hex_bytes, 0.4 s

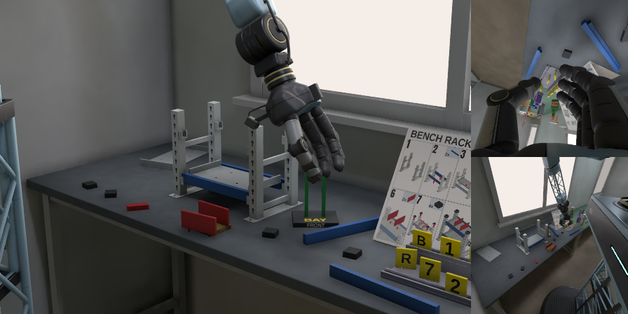R 156 415 1379, 38 86 -34, 42 16 89, 33, tips 0 -29 176, 30 27 178, 0 27 178, -30 27 178. Camera 604, 0 27 96, 100 1 0

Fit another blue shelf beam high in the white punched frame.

67F6A5A339309CE93FC8E800800800800800800800800800800800800
